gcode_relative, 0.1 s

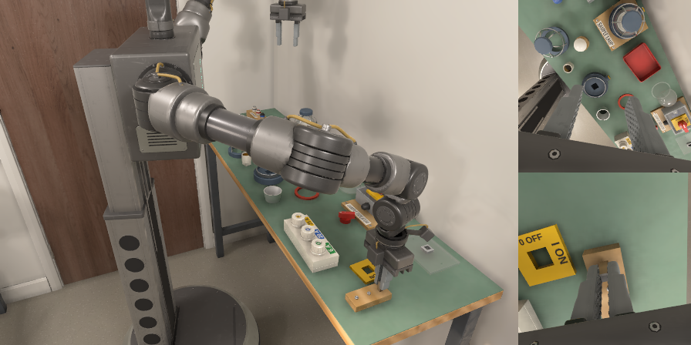R 551 -422 895, 0 0 -100, 31 -95 0, 9. L 419 310 1296, 0 0 -100, 89 -46 0, 48. Base. Camera 227 -1071 1585, 5 86 -50, 100 -7 -2

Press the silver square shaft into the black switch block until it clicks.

T1 G91 G1 X-0.4 Y1.1 Z12.3 A-0.2 B-0.3 C0.0 S0.3
